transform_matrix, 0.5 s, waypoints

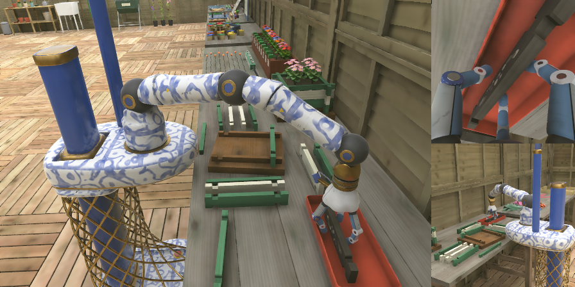R 617 -312 35, 0 0 -100, 100 -4 0, 63, tips 0 -29 146, 39 23 147, -39 22 147. Base. Camera 321 -915 661, -2 87 -49, 100 0 -5
matrix: 0.041 0.999 -0.003 0.617 0.999 -0.041 -0.001 -0.312 -0.001 -0.003 -1.000 0.035; gripper: 0.063; thumb: 0.000 -0.029 0.146; index: 0.039 0.023 0.147; middle: -0.039 0.022 0.147
base: 0.000 0.000 0.000

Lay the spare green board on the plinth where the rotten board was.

matrix: 0.041 0.999 -0.003 0.600 0.999 -0.041 -0.001 -0.315 -0.001 -0.003 -1.000 0.072; thumb: 0.000 -0.029 0.147
